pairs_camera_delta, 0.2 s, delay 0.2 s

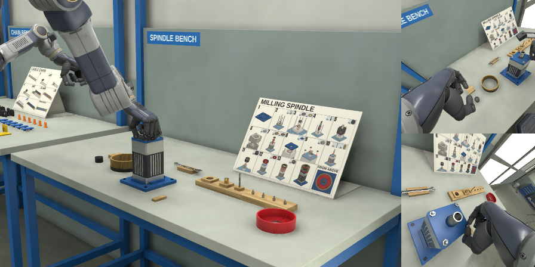R -178 28 1559, -1 98 22, 98 6 -20, 0, tips 17 35 105, 19 56 107, 7 43 70, -10 41 62, -21 40 56. L -462 -174 1781, 17 98 -7, -86 11 -50, 8, tips 18 -30 106, 18 -64 108, 6 -43 74, -10 -40 66, -21 -39 59. Base. Camera 1382, 1 -98 -22

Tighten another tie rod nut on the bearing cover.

R: position x=-2 y=+1 z=+2 rotation rx=-0.8 ry=+28.5 rz=+6.3 thumb thumb_x=+0 thumb_y=+0 thumb_z=+0 index index_x=+0 index_y=+0 index_z=+0 middle middle_x=+0 middle_y=+0 middle_z=+0 ring ring_x=+0 ring_y=+0 ring_z=+0 little little_x=+0 little_y=+0 little_z=+0 | L: position x=+1 y=+0 z=+0 rotation rx=-0.1 ry=+0.0 rz=+0.0 grip=+1 thumb thumb_x=+0 thumb_y=+0 thumb_z=+0 index index_x=-1 index_y=+0 index_z=+0 middle middle_x=+0 middle_y=+0 middle_z=+0 ring ring_x=+0 ring_y=+0 ring_z=-1 little little_x=+0 little_y=+0 little_z=+0
